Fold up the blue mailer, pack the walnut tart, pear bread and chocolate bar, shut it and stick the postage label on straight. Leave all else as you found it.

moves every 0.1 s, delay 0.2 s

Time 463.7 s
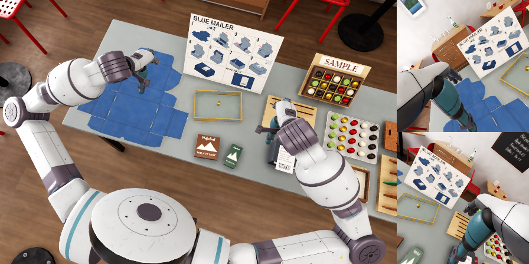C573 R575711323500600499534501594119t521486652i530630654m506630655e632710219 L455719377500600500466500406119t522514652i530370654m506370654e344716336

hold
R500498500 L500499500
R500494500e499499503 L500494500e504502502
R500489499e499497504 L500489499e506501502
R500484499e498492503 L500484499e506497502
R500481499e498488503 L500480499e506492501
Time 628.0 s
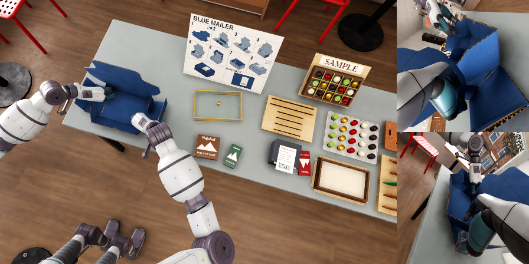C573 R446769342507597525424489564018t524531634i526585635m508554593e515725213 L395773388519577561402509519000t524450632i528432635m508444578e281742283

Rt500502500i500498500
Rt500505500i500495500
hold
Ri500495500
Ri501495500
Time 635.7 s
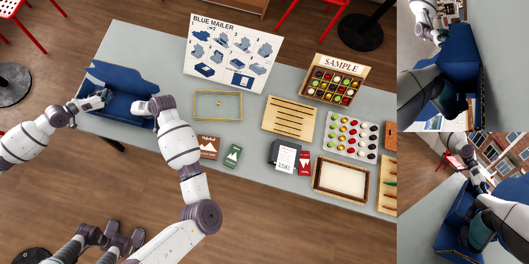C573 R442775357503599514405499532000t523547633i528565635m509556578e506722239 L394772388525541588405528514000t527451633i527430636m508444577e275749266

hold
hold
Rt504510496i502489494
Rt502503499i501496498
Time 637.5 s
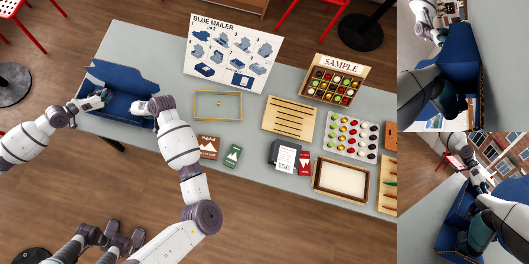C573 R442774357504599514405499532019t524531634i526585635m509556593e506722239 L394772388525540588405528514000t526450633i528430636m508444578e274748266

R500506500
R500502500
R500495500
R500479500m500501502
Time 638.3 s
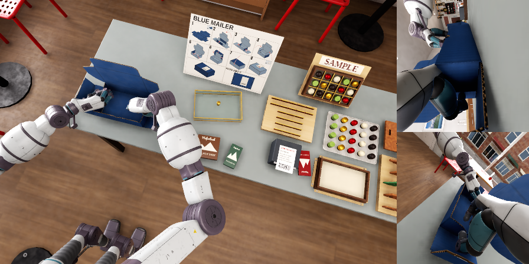C573 R442757356498599515406494533018t524532634i526585635m508556598e509718239 L393771388525540588405529514000t526450633i528431636m508444578e274748266

R524465495502504526500m500499497
R537475493503504529500e510511466
R541486493503504528500m500499498
R529496496502503518500
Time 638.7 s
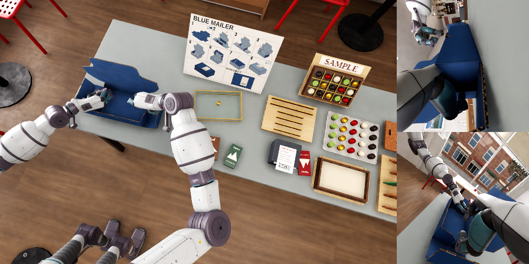C573 R452743353464591520416459536018t524532634i526585635m508555594e513720228 L393771388525540588405528514000t526450633i528431636m508444578e274748267

R511501499
hold
hold
hold
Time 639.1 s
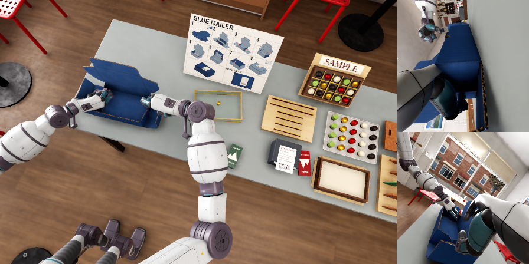C573 R457742352455586522422450537017t524532634i526585635m508554593e513723223 L393771388525540588405528514000t526450633i528431636m508444578e274748267

hold
R501503502
R500503503
hold
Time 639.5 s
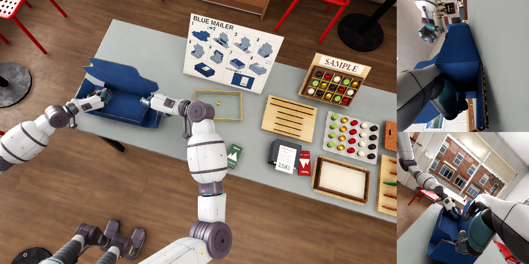C573 R457743352455587522422450537017t524532634i526585635m508554593e513723223 L393771388525540588405528514000t526450633i528431636m508444578e274748267

hold
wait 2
Rt500497505i499504507m500500505
Rt500485515i499518517m499504524
Rt501473519i501534518m498529550
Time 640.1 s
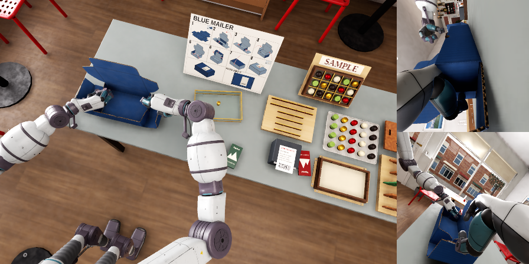C573 R457743352455587522422450537018t524532635i525586637m508554594e513723223 L393771388525540588405528514000t526450633i528431636m508444578e274748267

Rt498463514i503534511m498566554
Rt500471505i506525502m499563536
Rt497482499m499543511
Rt498492498i502504499m500520500
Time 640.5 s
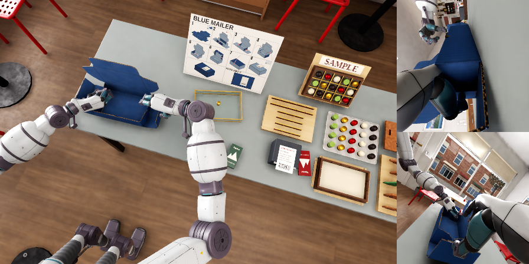C573 R457743352455587522422450537090t524499654i527623655m506596651e513723223 L393771388525540588405528514000t526450633i528431636m508444578e274748266

Rm500511499
Rm500507500
R502502503t500502501i500498501m500497500
R515504513500500502500t500504501i500495501 L503508500
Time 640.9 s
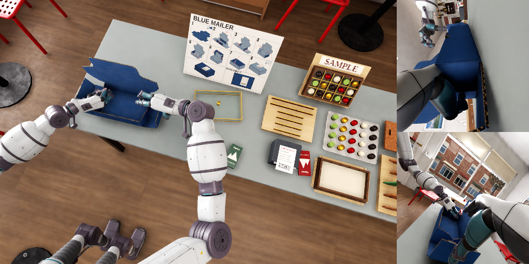C573 R457743352455587522422450537119t522487652i530629654m506629654e513723223 L393771388525540588405528514000t526450633i528431636m508444578e274748266

R527509522501499505500t500505501m500495500
R524523519502499506500t500506501i500495500m500495500 L504508500t501486492i502515491
R513534510502500505500i500496500 L505508499
R505528503501500503500 L505508499
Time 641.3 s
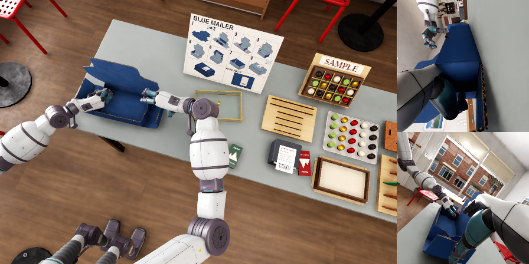C573 R464745357451584523424446536114t522491653i530624655m506625654e510724228 L394771388525540588405528514000t526450633i528431636m508444578e275749266

L505507499
hold
hold
Rt499497499
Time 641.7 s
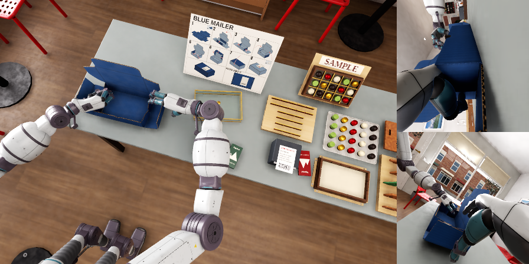C573 R466753358448582524426442535105t522496654i530621655m506621654e507727229 L394772388524541588405528513000t525450633i530432636m508444578e276750265

Rt500501500i500497500m500498500
Rt500500499i501500500m500499500
Rt500502500i500499500
R500501502i500502500m500501500
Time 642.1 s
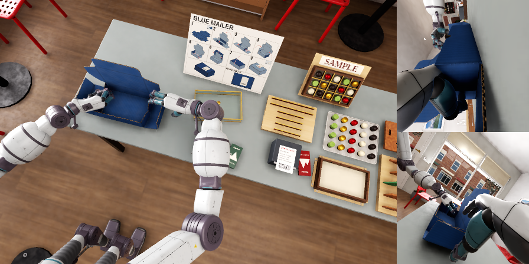C573 R466753358448582524426443535104t522495653i530619655m506620654e507727229 L394772388524541588405528513000t525450633i530432636m508444578e276750265

hold
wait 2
R499513502 L504507500
R497525502e494506500
R494533502e492508500 L504507501505500499500
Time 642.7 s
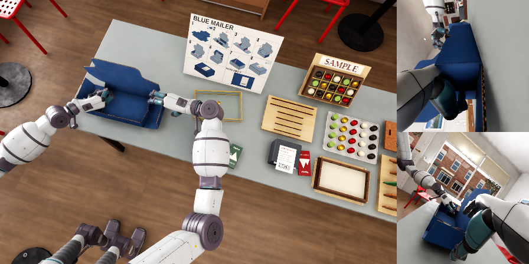C573 R465756358448582524426443535105t522496654i530621655m506621654e507728229 L394772388525541588405528514000t525450633i530432636m508444578e276750265

R493530503 L504506501
R487527505
R482521506
R481510506501501500500
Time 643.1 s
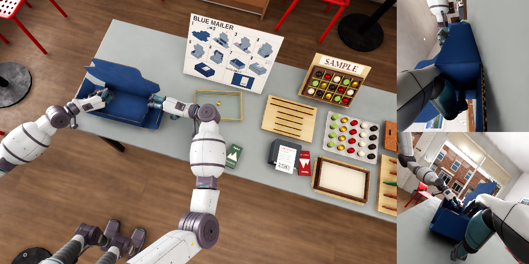C573 R461768359448582524426442535105t522496654i530621655m506621654e502731230 L394771388524540588405528514000t525450633i530432636m508444578e276750265

R483500505501501501500
R488493504501500503500
R491489504502500505500
R491488503503500506500
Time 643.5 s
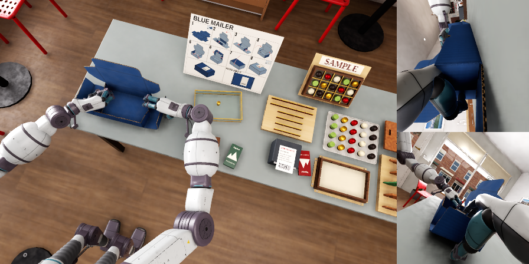C573 R455768361446581525427441534105t522496654i530621655m506621654e499734231 L394771388524540588405528514000t525450633i531432636m508444578e276750265

R489487503504500508500
R488487504504500510500
R488488503504500511500
R489489503505500511500e489509500
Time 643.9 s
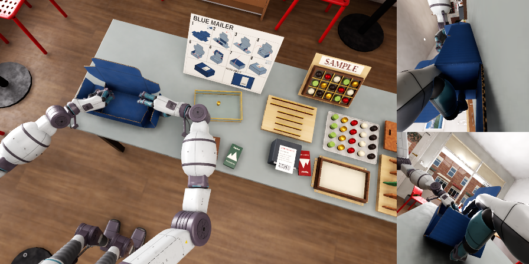C573 R450761362438573529434431531106t521495653i530621655m506621654e496737231 L394771388524540588405528514000t525450633i531432636m508444578e276750265

R491490503505500511500
R491491503504500510500
R490493503504500510500
R490495503503500508500t500501500
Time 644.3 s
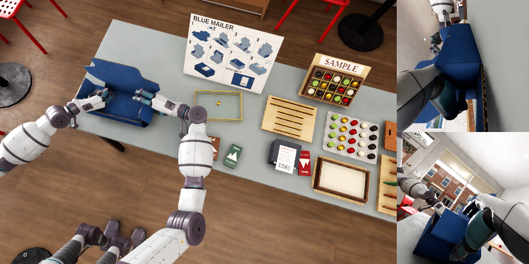C573 R445756363428561534445420526106t521495653i530621655m506621654e491740231 L394771388524540588405528514000t525450633i531432636m508444578e276750265

R490498503502500505500
R493499503501500503500
Rt500502500
Rt500503500
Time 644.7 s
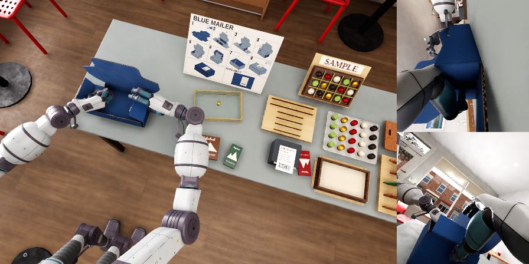C573 R441753363424553536452415523107t521494653i530621655m506621654e487743231 L394771388524540588405528514000t525450633i530432636m508444578e276750265

R500502502500500500500
hold
Rt500503501i500499500m500498500
R499502501i500496500m500495500
R499504501t500502501i500492500m500491500
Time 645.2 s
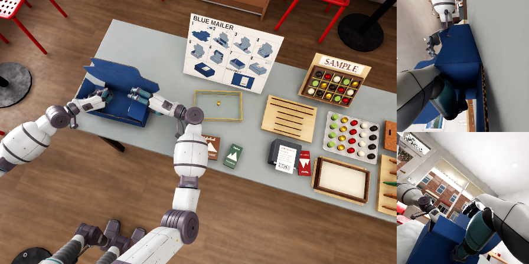C573 R441753364423553536452415523106t521495653i530621655m506621654e487743231 L394771388525540588405528514000t525450633i530432636m508444578e276750266

R500505501t500501500i500490500m500489500
R501505501i500489500m500489500
R501504501i500489500m500489500
R501504501i500489500m500489500
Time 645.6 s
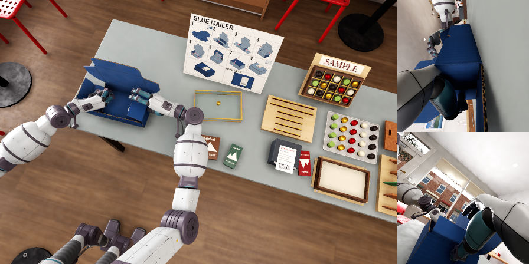C573 R441754363423553536452415523096t521495653i530611655m506610654e486743231 L394771388524540588405528514000t525450633i531432636m508444578e276750265

R501505501t501500500i500489500m500489500
R501505501i500489500m500489500
R501505501i500489500m500489500
R502504501t500503501i500499500m500501500
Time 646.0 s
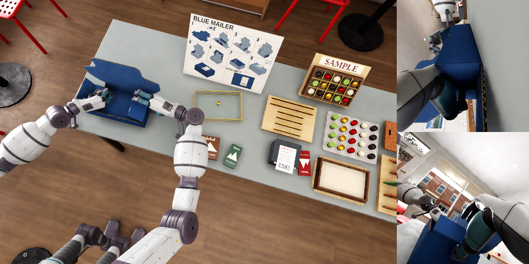C573 R442756363423553536452415523080t521495653i530596655m506595654e486744231 L394771388524540588405528514000t525450633i531432636m508444578e276750265

R502504501t500509501i500499499m500502499
R501504501i500501499
R501504501t501509501i500497500m500498500
R501504501i500498500
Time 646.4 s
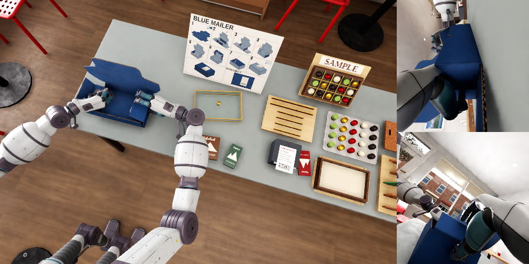C573 R443757363423553536452415523072t521500654i530592654m506594654e486744231 L394771388524540588405528514000t525450633i531432636m508444578e276750265

R502505501i500498500
R502506500t500504500i500498500m500498500
R502507500t500504500
R502508501i500498500m500498500
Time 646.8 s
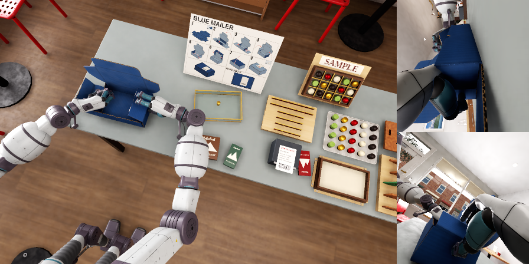C573 R443758363423553536452415523065t521505654i530589654m506591654e486744231 L394771388524540588405528514000t525450633i531432636m508444578e276750265

R501508501500500499500t501503500i500497500m500497500
R501507501t501504500m500497500
R502507501i500497500m500497500
R502507501499500500500t500504500i500496500m500497500
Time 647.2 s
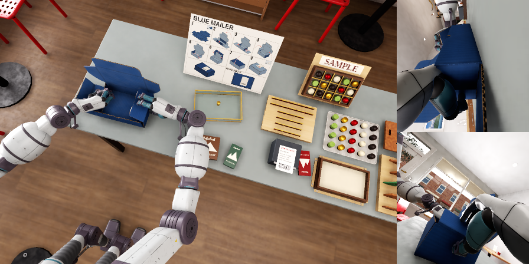C573 R444761362424554536451416523059t521508654i530587654m506588654e486744231 L394771388524540588405528514000t525450633i531432636m508444578e276750265

R502506501t500504500i500495500m500496500
R501505501499500499500t500505500m500496500
R499505502497500493500t501506499i500495499m500495500e511494499
R497504502494500488500t501506499i500494499m500495500e518489498
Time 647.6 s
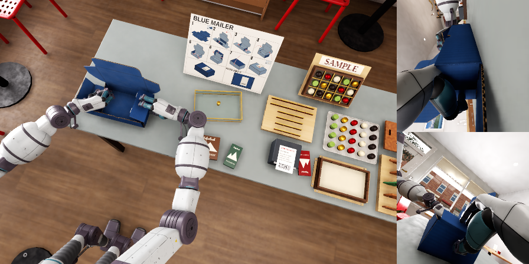C573 R445763362424555536451416523050t521513654i529583655m506584654e486744231 L394771388524540588405528514000t525450633i531432636m508444578e276750265

R496502503493500485500t501506499i500493499m500495499e520486499
R495502503493500485500t500506500i500494500m500495500e518486502
R495502504493499485500t500506500i500495500m500495500e517484506
R495502503493498484500t500506500i500496500m500496500
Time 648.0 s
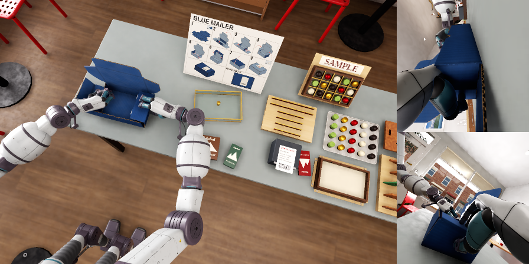C573 R444764362436571530435430530040t521518653i529577654m506579654e493739231 L394771388524540588405528514000t525450633i531432636m508444578e276750265

R496502503493497483500t501506499i500495499m500495499
R495503503493496483500t501506499i500495499m500495499
R495504503493495483500t500506500m500495500
R495507502493496483500t500504500i500497500m500496500
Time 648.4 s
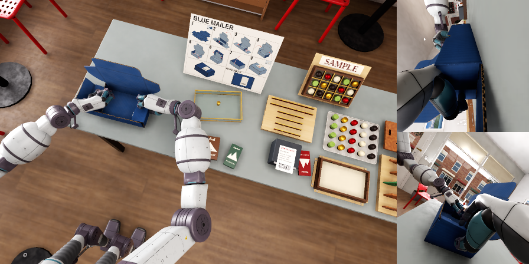C573 R442765363454587520420450533031t522522653i529572654m506574654e499731236 L394771388524540588405528514000t525450633i531432636m508444578e276750265

R497508502495497489500t500503500m500497500
R499509501497499495500t500502500i500499500
Rt500501500
Rt499500500
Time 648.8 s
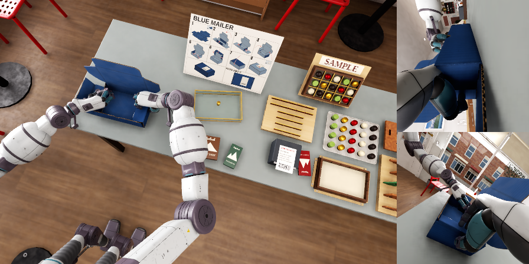C573 R441765363467594513412465532029t522523653i529570654m506574654e501725241 L394771388524540588405528514000t525450633i531432636m508444578e276750265

R501509501498499499500t500502500
R500513502496498493500t500504500i500497500m500497500
R499517503493496486500
R500522506493495483500i500497499
